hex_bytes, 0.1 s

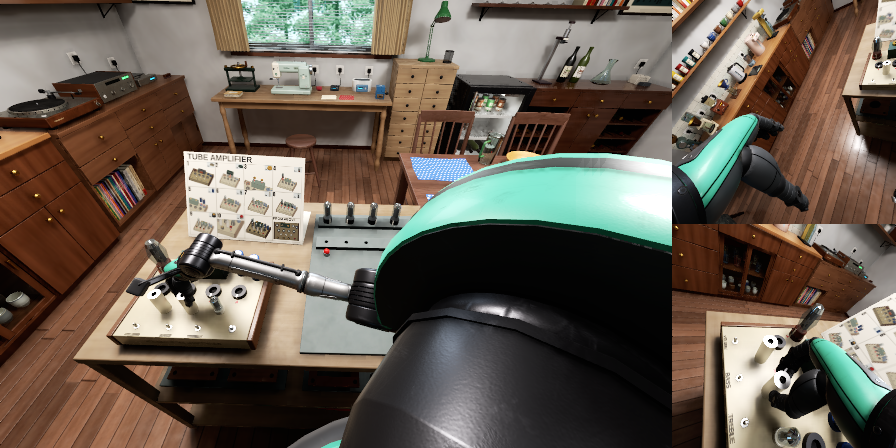R -358 543 348, -13 98 -12, -77 -2 64, 25, tips 17 24 124, 23 65 125, 5 63 124, -10 43 56, -22 42 51. L -496 165 -209, 0 100 0, 77 0 -64, 96, tips 15 12 123, 21 -106 124, 4 -106 125, -13 -107 122, -28 -104 102. Base. Head -50 40. Camera 659, 1 66 75, 100 -2 0

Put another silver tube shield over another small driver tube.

7E17F37397FA80181C8037FF7C780180185680080D8647FF8007F380D800800800800800800800800800000800800800800800800800800800800800800800800800800800800800800
